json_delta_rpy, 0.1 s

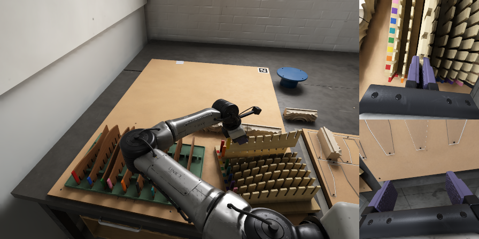R 379 -360 220, 0 0 -100, 0 -100 0, 94. L 491 231 163, 13 -51 -85, -97 -25 0, 6. Camera -130 357 756, 75 16 -64, 20 -98 -1

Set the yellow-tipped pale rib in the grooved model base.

{"left": {"position": {"x": -0.4, "y": -0.3, "z": -16.1}, "grip": 0.00}}
